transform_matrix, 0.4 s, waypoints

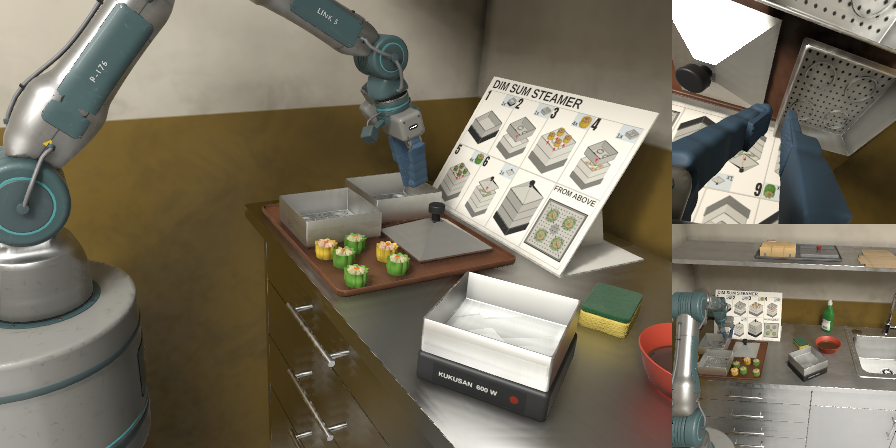R 707 13 95, 33 -1 -95, 3 100 0, 16. Camera 84 -932 446, 41 83 -37, 90 -43 2
matrix: -0.945 0.031 0.325 0.707 0.029 1.000 -0.010 0.013 -0.326 0.000 -0.946 0.095; gripper: 0.016

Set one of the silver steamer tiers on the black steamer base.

matrix: -0.944 0.034 0.327 0.708 0.031 0.999 -0.013 0.013 -0.328 -0.002 -0.945 0.042
